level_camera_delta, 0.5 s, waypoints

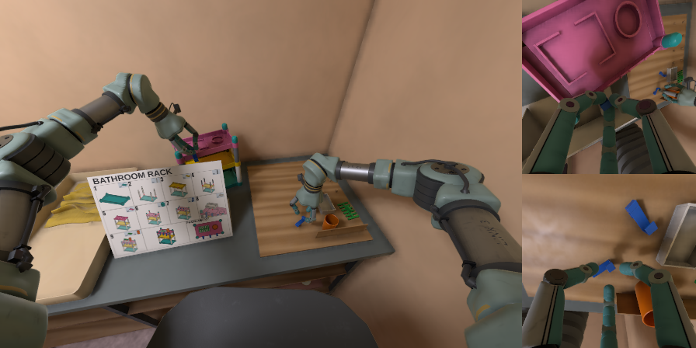R 173 613 420, -2 100 -1, 96 1 -27, 36, tips 0 -26 147, 23 13 147, -23 13 147. L -248 391 547, 37 92 16, 81 -40 43, 7, tips 0 9 146, 12 -7 147, -11 -6 146. Base. Head 2 43. Camera 673, 0 69 73, 100 0 0

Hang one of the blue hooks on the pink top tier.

R504517500500501499500t500500500i500500500m500500500 L500502501506499494493t500498499i491503496m508502497 B500500500
